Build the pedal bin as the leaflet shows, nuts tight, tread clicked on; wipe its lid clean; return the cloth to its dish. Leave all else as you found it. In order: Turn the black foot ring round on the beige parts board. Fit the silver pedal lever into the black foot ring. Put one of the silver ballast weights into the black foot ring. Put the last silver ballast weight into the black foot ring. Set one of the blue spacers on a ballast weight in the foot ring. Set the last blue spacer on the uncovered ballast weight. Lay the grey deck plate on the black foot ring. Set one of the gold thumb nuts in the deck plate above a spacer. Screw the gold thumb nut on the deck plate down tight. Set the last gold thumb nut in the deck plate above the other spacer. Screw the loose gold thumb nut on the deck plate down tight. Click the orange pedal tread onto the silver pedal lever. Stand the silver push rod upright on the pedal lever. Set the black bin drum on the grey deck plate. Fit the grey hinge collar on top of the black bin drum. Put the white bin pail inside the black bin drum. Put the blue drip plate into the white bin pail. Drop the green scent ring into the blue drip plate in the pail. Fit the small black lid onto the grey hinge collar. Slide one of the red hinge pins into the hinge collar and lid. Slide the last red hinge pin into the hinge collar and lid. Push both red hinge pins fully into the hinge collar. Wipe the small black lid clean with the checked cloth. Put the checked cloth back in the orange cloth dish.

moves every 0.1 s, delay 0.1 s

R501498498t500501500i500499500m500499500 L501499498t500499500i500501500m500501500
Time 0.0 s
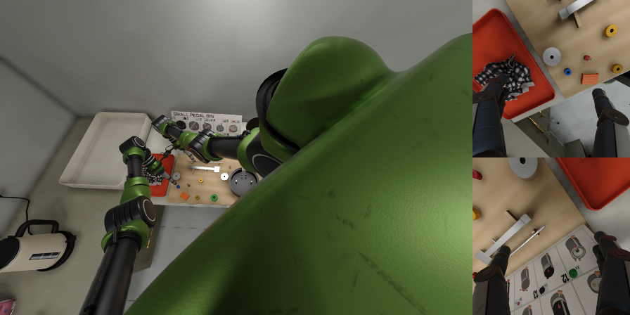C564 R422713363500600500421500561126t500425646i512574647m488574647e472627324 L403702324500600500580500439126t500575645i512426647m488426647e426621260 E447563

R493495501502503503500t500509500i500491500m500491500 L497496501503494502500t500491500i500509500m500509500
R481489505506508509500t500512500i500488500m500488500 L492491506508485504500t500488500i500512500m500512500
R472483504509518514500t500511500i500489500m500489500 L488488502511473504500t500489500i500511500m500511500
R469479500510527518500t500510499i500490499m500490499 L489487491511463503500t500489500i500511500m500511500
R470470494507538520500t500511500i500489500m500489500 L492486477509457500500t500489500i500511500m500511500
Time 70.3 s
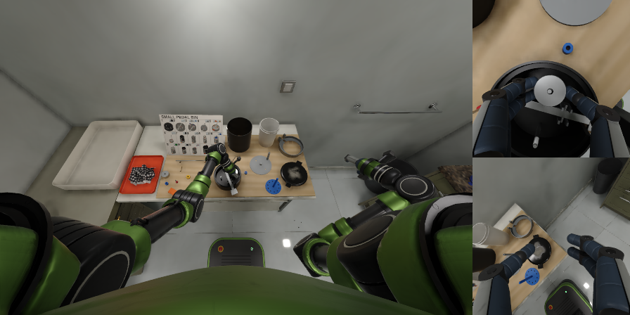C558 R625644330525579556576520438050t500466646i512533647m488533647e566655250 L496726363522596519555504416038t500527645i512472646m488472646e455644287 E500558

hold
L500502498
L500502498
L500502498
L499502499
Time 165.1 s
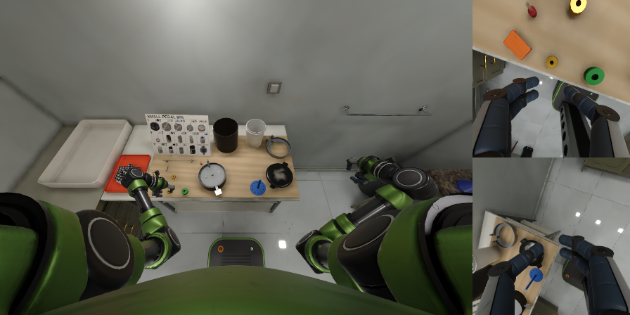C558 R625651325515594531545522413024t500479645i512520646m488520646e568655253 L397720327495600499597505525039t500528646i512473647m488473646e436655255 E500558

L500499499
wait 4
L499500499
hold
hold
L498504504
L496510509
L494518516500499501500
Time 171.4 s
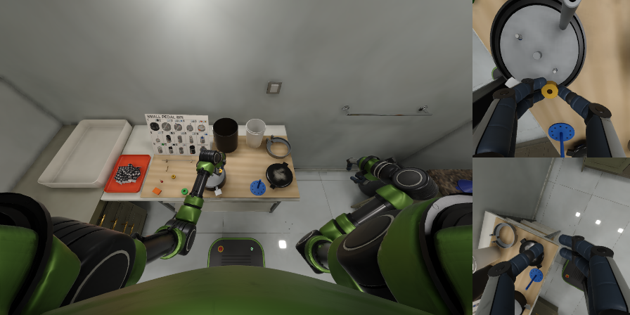C558 R624651325515594531545522413024t500479645i512520646m488520646e568654252 L476714360497600495549506587016t500517645i512484646m488484646e449654263 E500558

hold
hold
hold
L499501499
L497502500
L496504501500499500500
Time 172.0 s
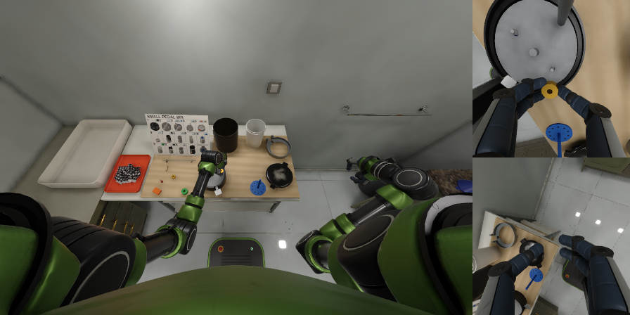C558 R624651325515594531545522413024t500479645i512520646m488520646e568654252 L477715360498600495548505587016t500517645i512484646m488484646e450653263 E500558

L495504502
L494505502
L494505502
L494505502m500513495
L495505502
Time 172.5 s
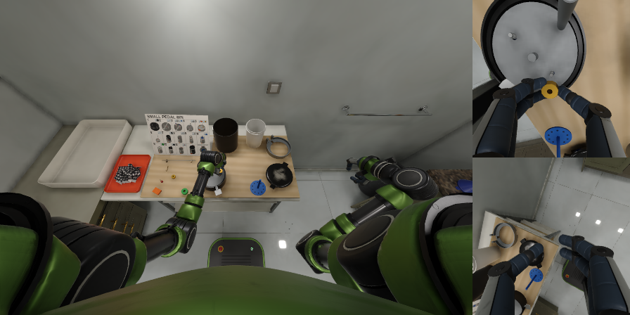C558 R625651325515594531545522413024t500479645i512520646m488520646e568654252 L475717361498600495547505588016t500517645i512484646m488484646e450653264 E500558

L495505502
L495505502
L495505502
L495505502
L495505502
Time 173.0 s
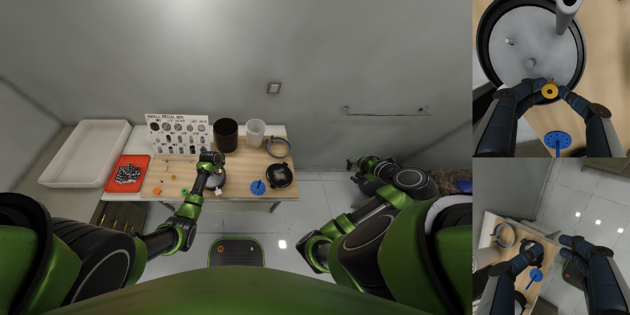C558 R625651325515594531545522413024t500479645i512520646m488520646e568654252 L474720363498600495547505588016t500517645i512484646m488484646e449653265 E500558

L496505502
L497506501
L498507500
L498508499
L499499498
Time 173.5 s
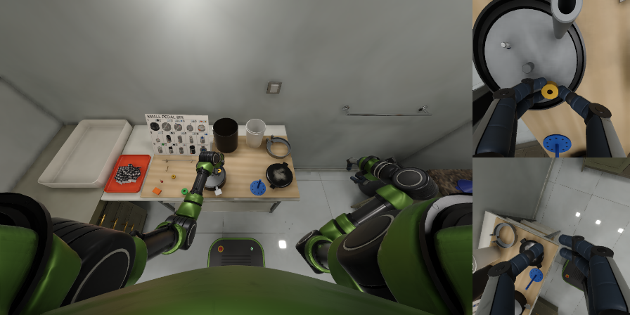C558 R624651325515594531545522413024t500479645i512520646m488520646e568655253 L473721364498600495547505588015t500517645i512485646m488484646e449653267 E500558

hold
hold
L499499499
hold
hold
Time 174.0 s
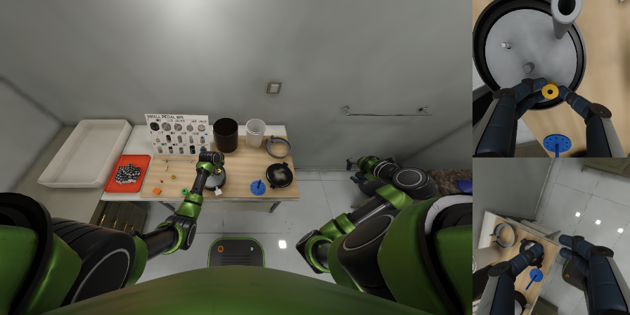C558 R625651325515594531545522413024t500479645i512520646m488520646e568654252 L473721363497600495547505588015t500517645i512485646m488485646e449653266 E500558

L500495498
L501491497
L506488495
L511487492501501499500
L514489491
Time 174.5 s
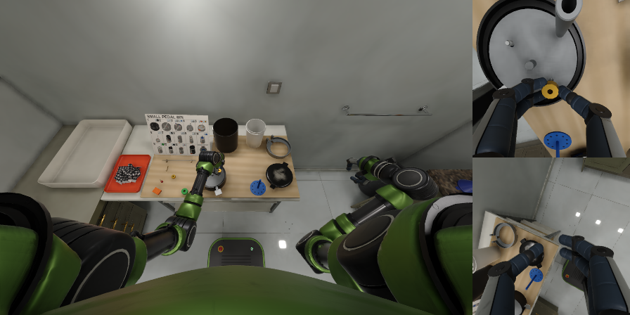C558 R625651325515594531545522413024t500479645i512520646m488520646e568654252 L474719363498600495547505588016t500517645i512485646m488484646e449653265 E500558

L513491491
L508495493
L504497496
hold
hold
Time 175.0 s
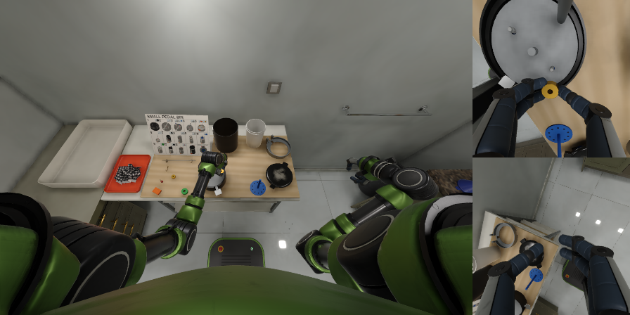C558 R624651325515594531545522413024t500479645i512520646m488520646e568654252 L478716360498600496548504588016t500517645i512485646m488484646e450654263 E500558

hold
L499499499
L497500500
L495501501
L494502501500500501500
L493503502
L493503502
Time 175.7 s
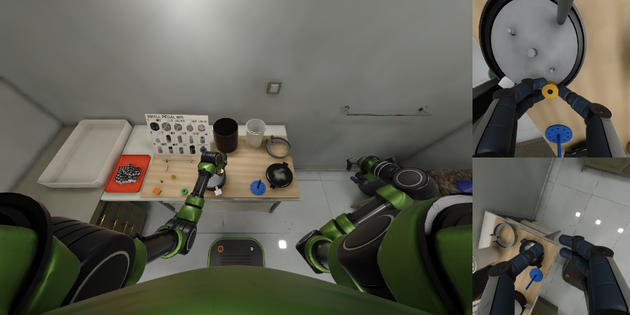C558 R624651325515594531545522413024t500479645i512520646m488520646e568654252 L477717361498600496548504588016t500517645i512485646m488484646e450653263 E500558

L493503502
L493503502
L493503502
L493503502499500500500
L493504502
